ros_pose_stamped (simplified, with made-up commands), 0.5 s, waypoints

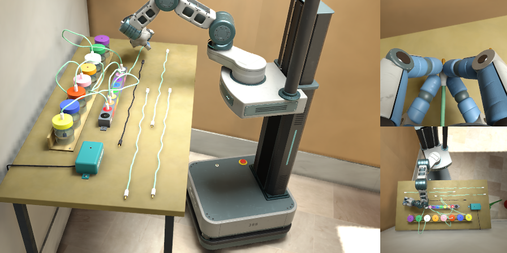R 427 -489 74, -39 -69 -60, -40 72 -57, 15, tips 0 -15 155, 12 0 153, 0 18 156, -18 0 156. Base. Camera 734 1453 1049, -23 -76 -61, -97 24 6
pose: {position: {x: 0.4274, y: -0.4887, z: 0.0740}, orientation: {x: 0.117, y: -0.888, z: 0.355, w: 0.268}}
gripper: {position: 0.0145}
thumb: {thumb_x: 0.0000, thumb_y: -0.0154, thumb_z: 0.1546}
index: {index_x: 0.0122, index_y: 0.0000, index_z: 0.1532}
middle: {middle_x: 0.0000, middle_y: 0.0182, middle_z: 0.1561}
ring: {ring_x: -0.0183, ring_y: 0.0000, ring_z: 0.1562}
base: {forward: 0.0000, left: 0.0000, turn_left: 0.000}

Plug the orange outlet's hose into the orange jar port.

pose: {position: {x: 0.4553, y: -0.3386, z: 0.1058}, orientation: {x: -0.009, y: -0.944, z: 0.330, w: 0.022}}
gripper: {position: 0.0005}
thumb: {thumb_x: 0.0000, thumb_y: -0.0152, thumb_z: 0.1545}
index: {index_x: 0.0118, index_y: 0.0000, index_z: 0.1534}
middle: {middle_x: 0.0000, middle_y: 0.0111, middle_z: 0.1535}
ring: {ring_x: -0.0111, ring_y: 0.0000, ring_z: 0.1537}
